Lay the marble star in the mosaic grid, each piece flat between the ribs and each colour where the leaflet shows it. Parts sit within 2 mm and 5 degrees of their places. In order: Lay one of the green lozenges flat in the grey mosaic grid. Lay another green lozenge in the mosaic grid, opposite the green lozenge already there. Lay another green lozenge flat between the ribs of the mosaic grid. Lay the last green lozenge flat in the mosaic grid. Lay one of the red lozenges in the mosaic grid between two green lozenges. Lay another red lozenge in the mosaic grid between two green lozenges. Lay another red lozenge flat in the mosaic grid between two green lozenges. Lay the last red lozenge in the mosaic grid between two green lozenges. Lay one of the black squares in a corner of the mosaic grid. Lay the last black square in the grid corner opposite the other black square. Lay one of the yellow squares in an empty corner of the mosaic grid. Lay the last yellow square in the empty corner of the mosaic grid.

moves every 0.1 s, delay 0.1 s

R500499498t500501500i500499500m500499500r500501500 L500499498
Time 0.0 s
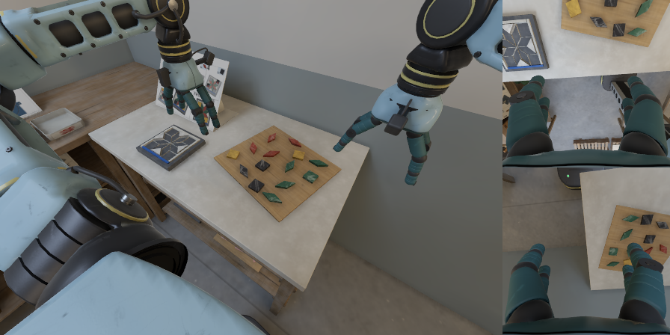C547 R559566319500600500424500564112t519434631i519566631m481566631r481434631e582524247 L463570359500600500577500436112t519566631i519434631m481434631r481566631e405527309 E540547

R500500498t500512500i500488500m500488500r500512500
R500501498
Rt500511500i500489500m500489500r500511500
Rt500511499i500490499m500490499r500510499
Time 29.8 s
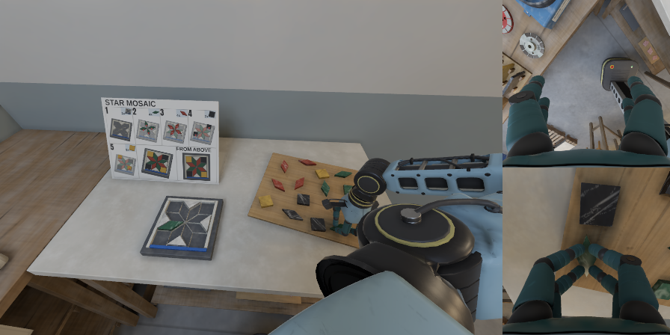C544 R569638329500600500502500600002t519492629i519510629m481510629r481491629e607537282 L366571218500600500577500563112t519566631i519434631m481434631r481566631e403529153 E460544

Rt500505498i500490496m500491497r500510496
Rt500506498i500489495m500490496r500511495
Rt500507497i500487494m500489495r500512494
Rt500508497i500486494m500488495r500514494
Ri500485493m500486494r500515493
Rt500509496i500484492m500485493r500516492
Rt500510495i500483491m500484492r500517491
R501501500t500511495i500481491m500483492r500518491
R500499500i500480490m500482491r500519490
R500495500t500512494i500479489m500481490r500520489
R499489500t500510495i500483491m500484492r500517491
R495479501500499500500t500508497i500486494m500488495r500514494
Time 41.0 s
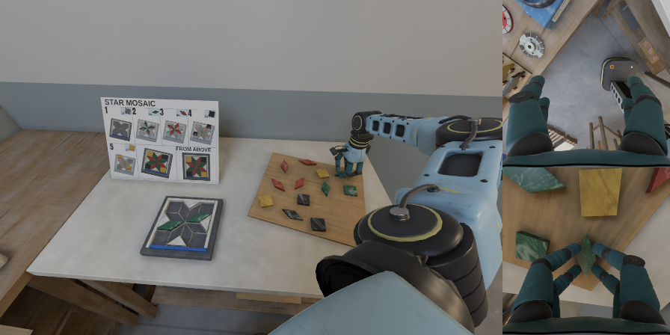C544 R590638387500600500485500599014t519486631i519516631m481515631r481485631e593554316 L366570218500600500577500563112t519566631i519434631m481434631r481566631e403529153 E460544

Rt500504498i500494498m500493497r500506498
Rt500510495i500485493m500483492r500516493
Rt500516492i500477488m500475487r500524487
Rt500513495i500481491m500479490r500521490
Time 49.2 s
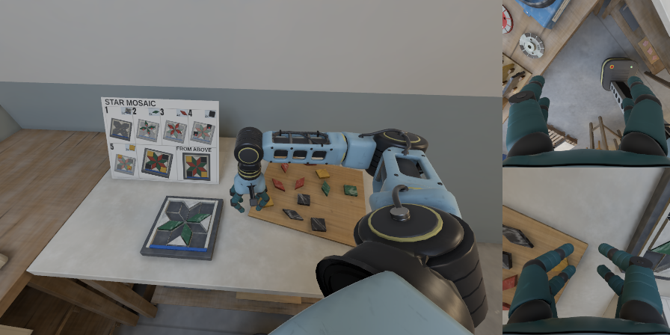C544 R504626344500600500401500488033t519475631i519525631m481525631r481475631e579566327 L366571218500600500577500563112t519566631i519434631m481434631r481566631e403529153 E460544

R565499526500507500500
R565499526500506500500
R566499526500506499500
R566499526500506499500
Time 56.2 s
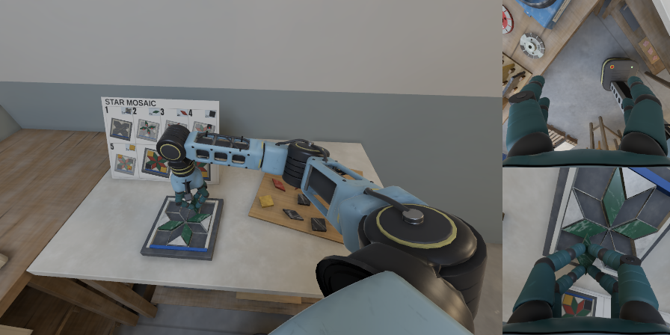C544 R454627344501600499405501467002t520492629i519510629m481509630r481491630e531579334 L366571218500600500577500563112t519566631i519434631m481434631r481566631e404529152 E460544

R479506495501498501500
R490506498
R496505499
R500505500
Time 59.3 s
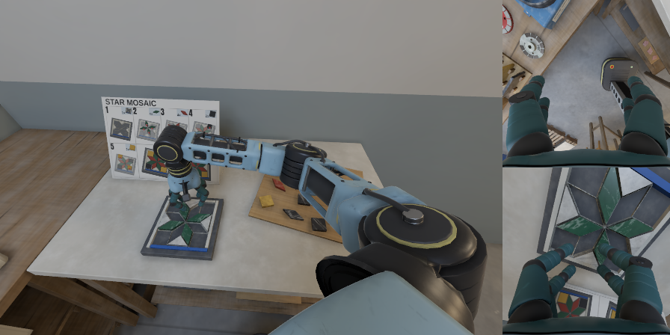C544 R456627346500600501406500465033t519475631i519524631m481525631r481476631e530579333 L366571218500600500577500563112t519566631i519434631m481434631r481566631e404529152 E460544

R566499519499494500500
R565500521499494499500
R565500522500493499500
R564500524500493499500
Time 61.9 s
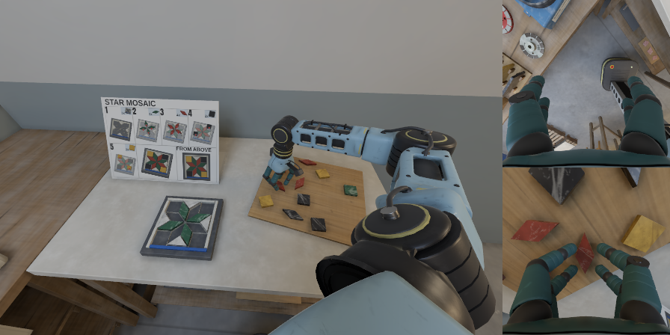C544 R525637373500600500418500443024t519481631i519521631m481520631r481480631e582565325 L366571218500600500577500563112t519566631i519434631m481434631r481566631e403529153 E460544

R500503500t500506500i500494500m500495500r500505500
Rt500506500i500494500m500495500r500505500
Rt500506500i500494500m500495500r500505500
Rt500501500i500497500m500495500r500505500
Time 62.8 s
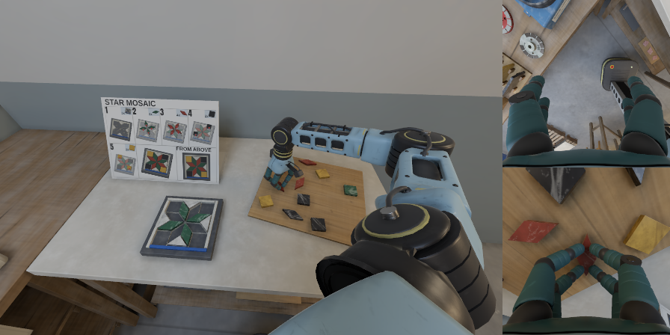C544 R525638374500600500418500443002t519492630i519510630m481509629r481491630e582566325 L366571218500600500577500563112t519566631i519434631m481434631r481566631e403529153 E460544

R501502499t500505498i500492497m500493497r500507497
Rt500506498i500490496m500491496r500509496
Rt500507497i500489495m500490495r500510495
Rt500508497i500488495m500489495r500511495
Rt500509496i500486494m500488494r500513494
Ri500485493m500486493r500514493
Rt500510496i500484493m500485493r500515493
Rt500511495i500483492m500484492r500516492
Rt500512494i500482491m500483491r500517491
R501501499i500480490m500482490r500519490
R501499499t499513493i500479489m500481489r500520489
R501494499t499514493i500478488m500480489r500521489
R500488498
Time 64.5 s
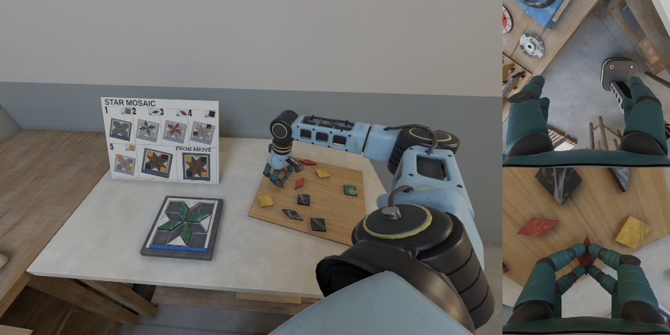C544 R521629371500600500421500439002t519492630i519510630m481509630r481491630e582564325 L366570218500600500577500563112t519566631i519434631m481434631r481566631e403529153 E460544

R451488466500489500500t499513494i500480490m500482490r500519490
R448494464500488500500t499514493i500478488m500479489r500521489
R447498463499488500500t499512494i500480490m500482490r500518490
R447500462499488500500t499509496i500485493m500486493r500514493
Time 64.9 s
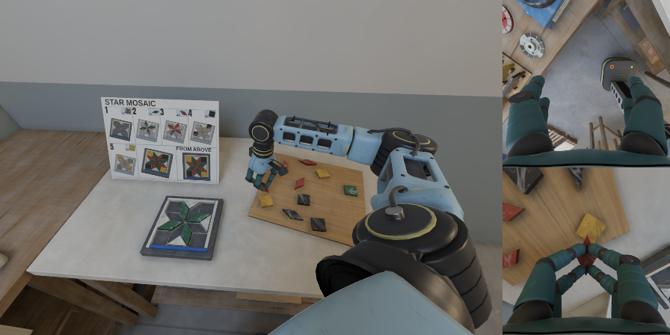C544 R504626359500600500430500429002t519492630i519510630m481509630r481491630e574570329 L366571218500600500577500563112t519566631i519434631m481434631r481566631e403529153 E460544

R447500462500488500500
R447500462500488501500
R447499463500488501500
R447500463499488501500
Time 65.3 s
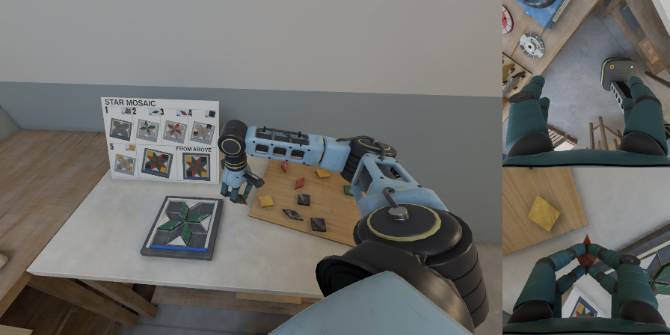C544 R485626346500600500441500419002t519492630i519510630m481509630r481491630e560577333 L366571218500600500577500563112t519566631i519434631m481434631r481566631e403529153 E460544

R447500463500488500500
R448501463500489500500
R454503467500490501500
R462505472500491501500t499510495i500484492r500515492
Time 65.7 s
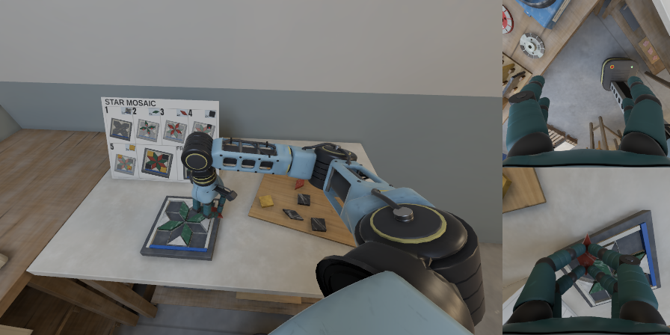C544 R469627335501600500451500413002t519492630i519510630m481509630r481491630e546581334 L366571218500600500577500563112t519566631i519434631m481434631r481566631e404529152 E460544

R473506479500493501500t499512494i500481490m500483491r500517491
R482506486t499513494i500479489m500480490r500520490
R491505493500498501500t499514493i500478488m500479489r500521489
R497505497t499509496i500485493m500486493r500514493
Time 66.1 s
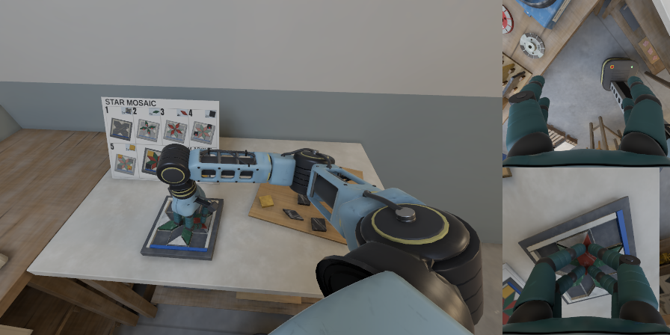C544 R459629329501600500458500409002t519492630i519510630m481509630r481491630e535584332 L366571218500600500577500563112t519566631i519434631m481434631r481566631e404529153 E460544

R501504499
R502503500
R502502500
hold
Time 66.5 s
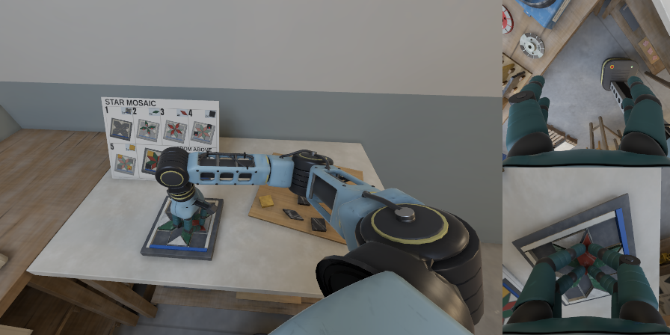C544 R458630328500600500458500409002t519492630i519510630m481509630r481491630e534584332 L366571218500600500577500563112t519566631i519434631m481434631r481566631e404529152 E460544

hold
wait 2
R501501500
R501503500
R501504500
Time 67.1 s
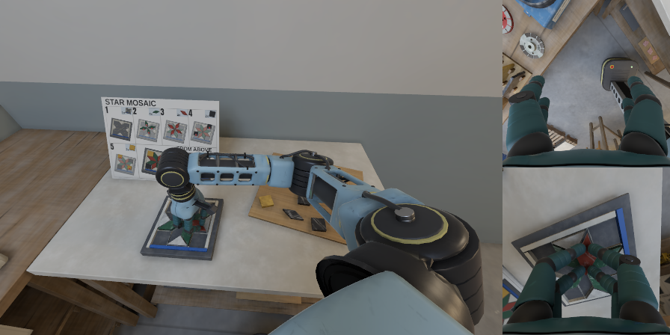C544 R458631328500600500458500409002t519492630i519510630m481509630r481491630e534585332 L366571218500600500577500563112t519566631i519434631m481434631r481566631e404529153 E460544

R501505500
R501505500
R501504500
R502503499
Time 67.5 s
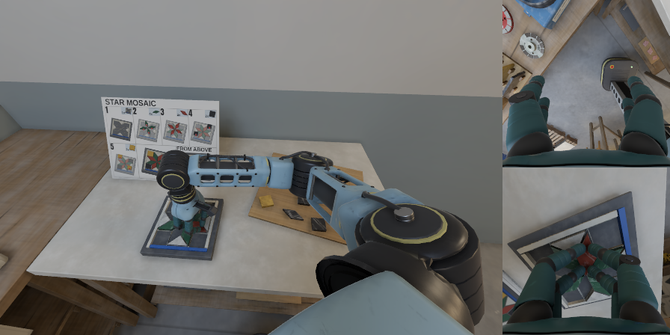C544 R458633328500600500458500409002t519492630i519510630m481509630r481491630e534585331 L366571218500600500577500563112t519566631i519434631m481434631r481566631e404529153 E460544

hold
R502500500
hold
hold
R501499500500503500500t500507496i500487494m500489494r500511494
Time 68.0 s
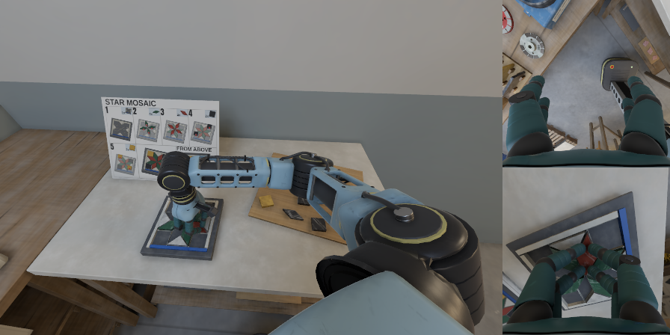C544 R458633328500600500458500409002t519492630i519510630m481509630r481491630e535586331 L366571218500600500577500563112t519566631i519434631m481434631r481566631e404529153 E460544

R501498500500505500500t500498499i500498498m500499498r500501498
Rt499487501i500510501m500511501r500489501
R502497500t499484502i500515502m500515502r500485502
R502494500t500486502i500515502m500515502r500485502
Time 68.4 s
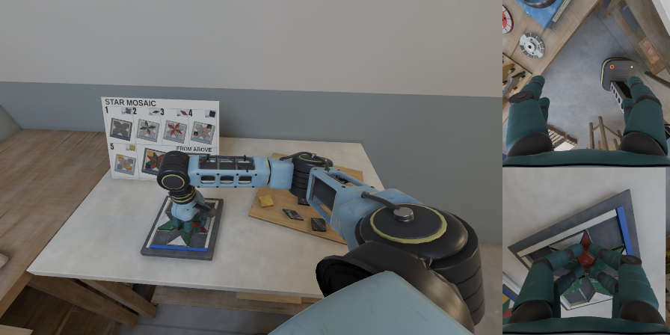C544 R458633328500600500454500411018t518482630i519516630m481516630r481484630e535586331 L366571218500600500577500563112t519566631i519434631m481434631r481566631e404529153 E460544

R504489502500501500500t500493501i500509501m500509501r500491501
R511484509500504500500t500498500i500503500m500504500
R520482517500509500500m500501500r500499500
R532486528500514500500
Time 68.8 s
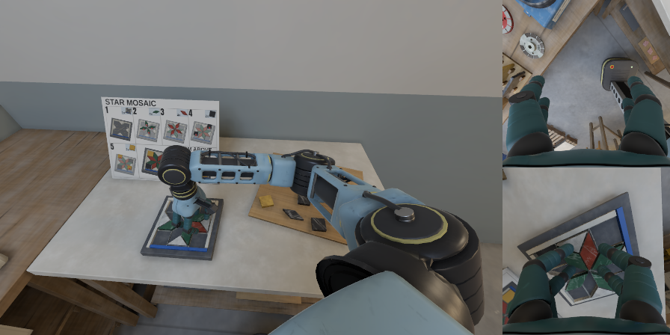C544 R461628331500600500450500413033t518475631i519524631m481525631r481475631e537584332 L366571218500600500577500563112t519566631i519434631m481434631r481566631e404529153 E460544

R541492537500517500500
R546497542500519500500
R548499544500520500500
R548500543500520500500
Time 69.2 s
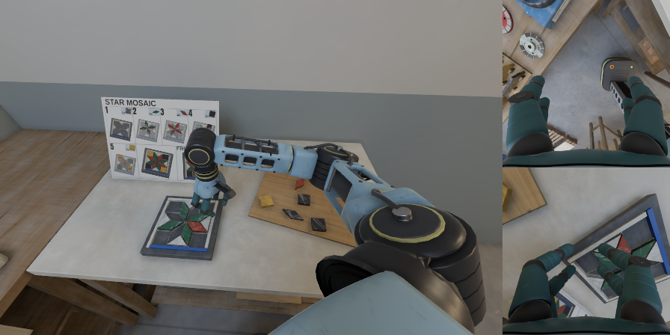C544 R475626344500600500433500426032t518475631i519524631m481525631r481475631e551581333 L366571218500600500577500563112t519566631i519434631m481434631r481566631e403529152 E460544

R548500544500520500500
R548500544500520499500
R548499544500520499500
R548499543500520499500
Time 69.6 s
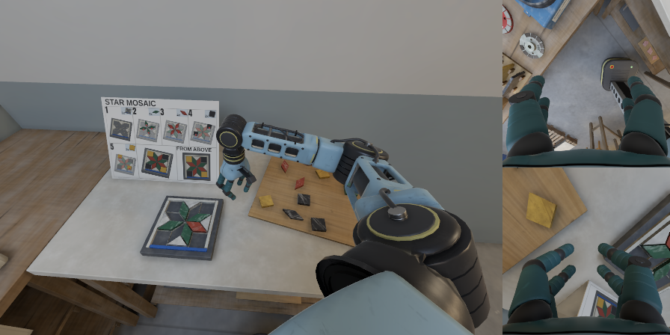C544 R492626360500600499417499444032t518475631i519524631m481525631r481475631e563577332 L366571218500600500577500563112t519566631i519434631m481434631r481566631e403529152 E460544

R547499543501520500500
R547500543501520500500
R548500543501520500500
R548499543501520499500
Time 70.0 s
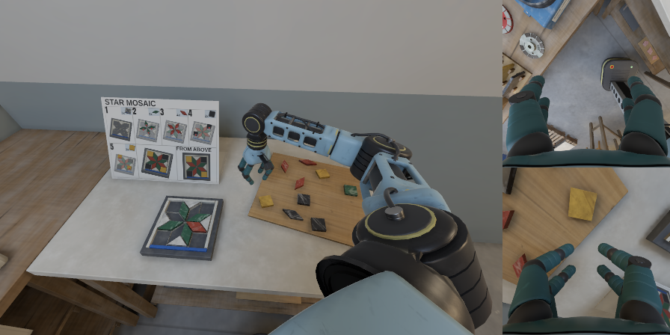C544 R506626373499600500407499463032t518475631i519524631m481525631r481475631e569574331 L366571218500600500577500563112t519566631i519434631m481434631r481566631e403529152 E460544

R548500543500520499500
R547502543501520499500
R545506542501519500500
R539513536501517500500
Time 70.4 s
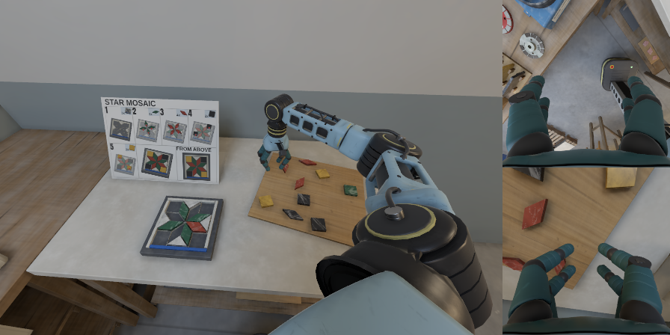C544 R522627388500600499401500486032t518475631i519524631m481525631r481475631e572571330 L366571218500600500577500563112t519566631i519434631m481434631r481566631e403529152 E460544

R532518528501515500500e492502504
R521518518501511499500e492503503
R513515511501507499500e494502502
R506511505
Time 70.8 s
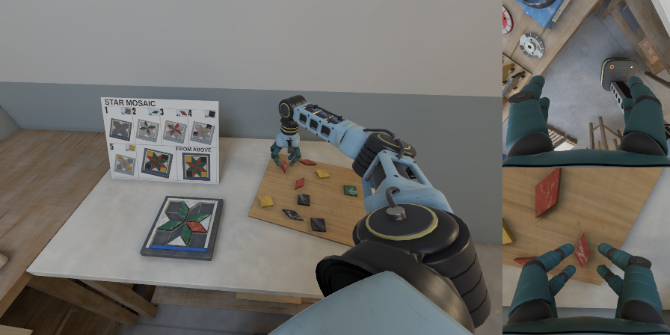C544 R533632397500600499400500503032t518475631i519524631m481525631r481475631e570572330 L366571218500600500577500563112t519566631i519434631m481434631r481566631e403529152 E460544

R502508501
hold
R500503499
hold
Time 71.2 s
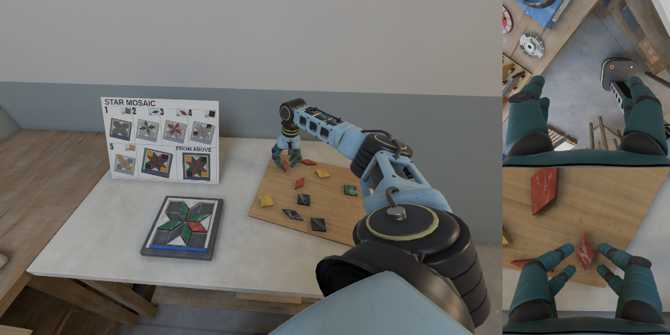C544 R534635398500600500400500505032t518475631i519524631m481525631r481475631e569572331 L366570218500600500577500563112t519566631i519434631m481434631r481566631e403529152 E460544

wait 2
R500499499
hold
R500500499t500505500i500495500m500495500r500505500
R501503499500502500500
R501507498500503500500t500505500i500495500m500495500r500505500
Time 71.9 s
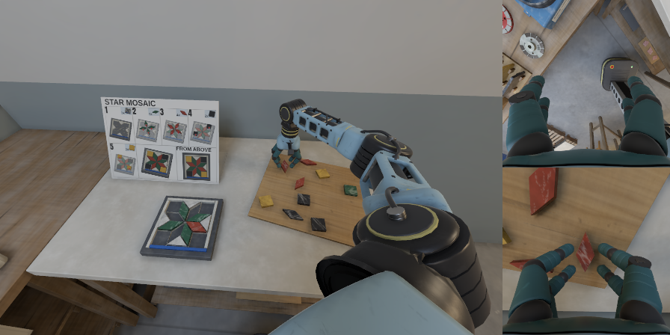C544 R534636398500600500400500504028t518478631i519522631m481523631r481477631e569573331 L366570218500600500577500563112t519566631i519434631m481434631r481566631e403529152 E460544

R501507498t500505500i500495500m500495500r500505500
R501506499t500505500i500495500m500495500r500505500
Rt500505500i500495500m500495500r500505500
Rt500505500i500495500m500495500r500505500
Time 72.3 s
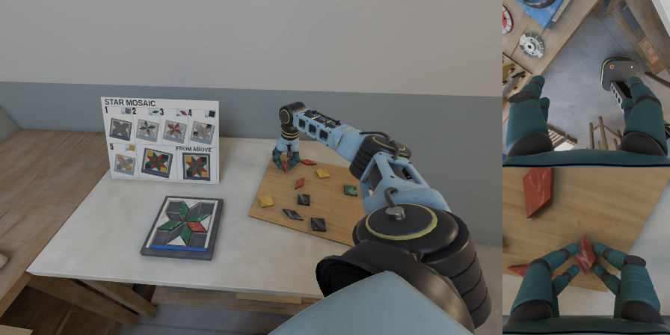C544 R534638398500600499400500507018t518483631i519517631m481518631r481482631e569573331 L366570218500600500577500563112t519566631i519434631m481434631r481566631e403529152 E460544

Rt500505500i500495500m500495500r500505500
Rt500501500i500499500m500499500r500501500
Rt500505497i500491496m500492496r500508496
R500500499
Rt500507498i500490496m500491497r500509497
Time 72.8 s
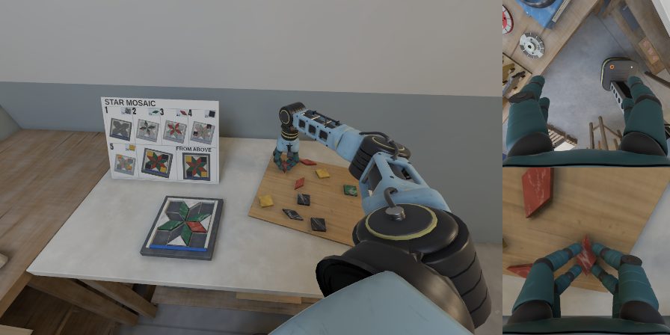C544 R534638398500600500400500507009t518488631i519513631m481513630r481487631e568574331 L366570218500600500577500563112t519566631i519434631m481434631r481566631e403529152 E460544

Rt500505499
Ri500494499m500495499r500506499
Rt500504499i500493498m500493498r500507498
Rt500505498i500491497m500492497r500509497
Rt500506498i500490496m500491496r500510496
Rt500507497i500489495m500490495r500511495
Ri500488494m500488494r500513494
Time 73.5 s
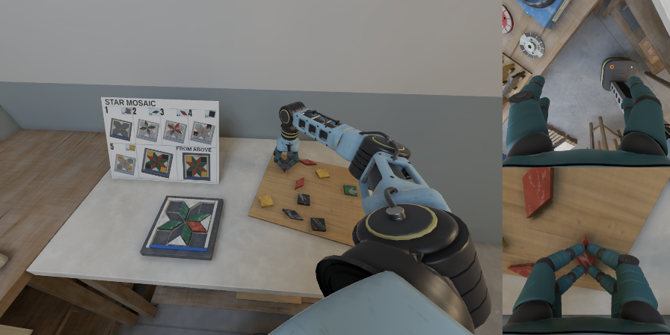C544 R534637399500600500400500507002t519491630i519509630m481509630r481490630e568573331 L366571218500600500577500563112t519566631i519434631m481434631r481566631e403529153 E460544

Rt500508496i500487493m500487494r500514493
Rt500509496i500485493m500486493r500515493
Rt500510495i500484492m500485492r500516492
Rt500511495i500483491m500484492r500517491
R501501499i500482491m500482491r500519491
R501499499t500512494i500481490m500481490r500520490
R500494499t500513494i500480489r500521489
R499488498t500514493i500479488m500479488r500522488
R495476494500502500500
R488469487500503500500
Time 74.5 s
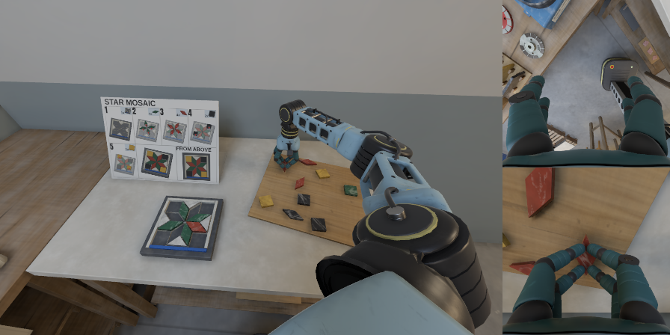C544 R533635398500600500400500507002t519491630i519509630m481509630r481490630e569573330 L366570218500600500577500563112t519566631i519434631m481434631r481566631e403529152 E460544

R475471476500505500500
R462480464500506500500
R453490456500507500500
R449496452500508500500
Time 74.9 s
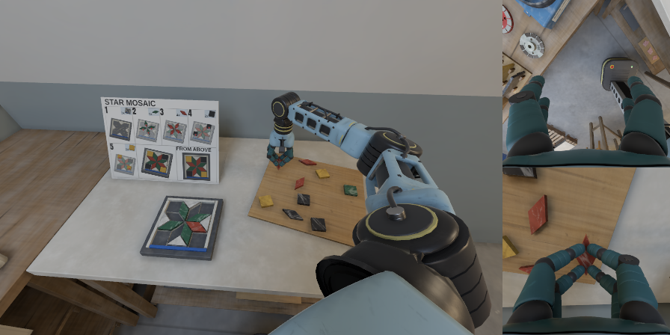C544 R522626388501600501401500514001t519491630i519509630m481509630r481490630e572571330 L366570218500600500577500563112t519566631i519434631m481434631r481566631e403529152 E460544

R448498451499508501500
R448500451499508501500
R447500452499508501500
R447500453499508500500
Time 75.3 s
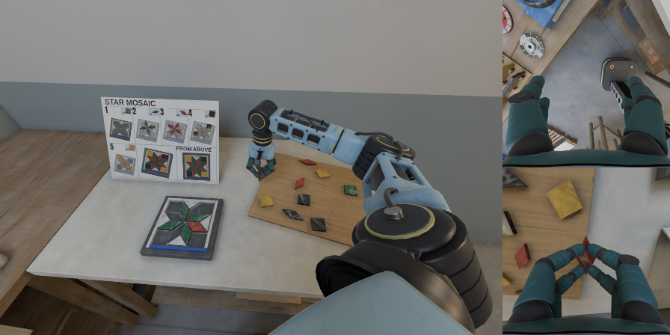C544 R506626374501600501403500522001t519491630i519509630m481509630r481490630e570573330 L366570218500600500577500563112t519566631i519434631m481434631r481566631e403529153 E460544

R445499455499508501500
R444500457499507501500
R443500460499507501500
R442499462500507500500
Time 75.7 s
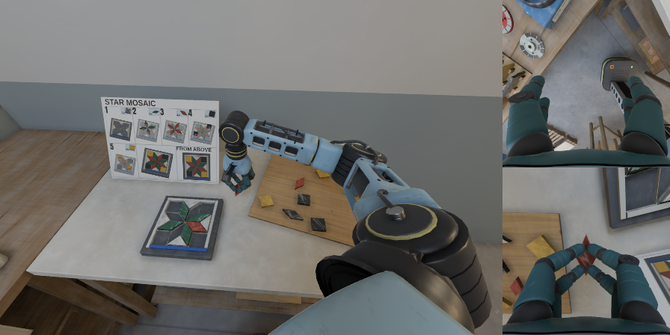C544 R487626359500600500405500531001t519491630i519509630m481509630r481490630e560579332 L366570218500600500577500563112t519566631i519434631m481434631r481566631e403529153 E460544

R439500466500508500500
R438500470500508501500
R444503475500507501500
R454505478500505501500
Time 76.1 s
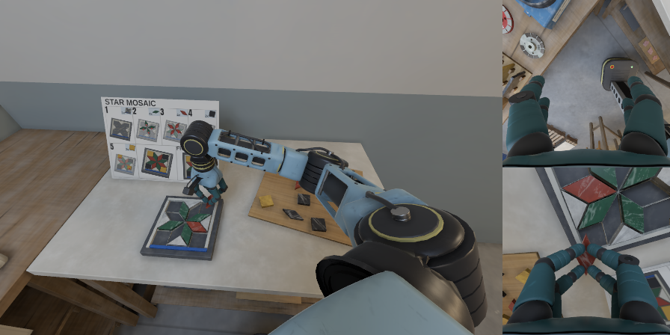C544 R463626346501600500409501541001t519491630i519509630m481509630r481490630e537585332 L366571218500600500577500563112t519566631i519434631m481434631r481566631e404529152 E460544

R468506483500504501500
R480506488
R491506493
R497506497
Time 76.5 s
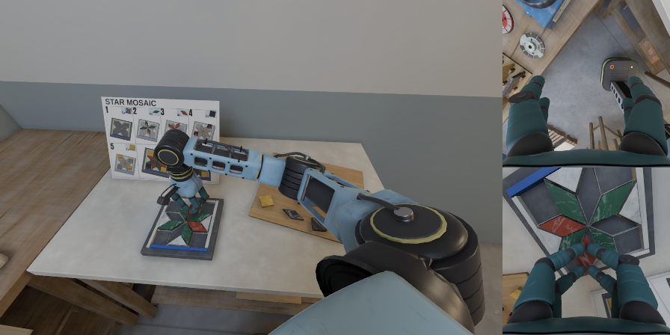C544 R454628342501600500410501544001t519491630i519509630m481509630r481490630e529586330 L366571218500600500577500563112t519566631i519434631m481434631r481566631e404529153 E460544

hold
R501503500
hold
hold
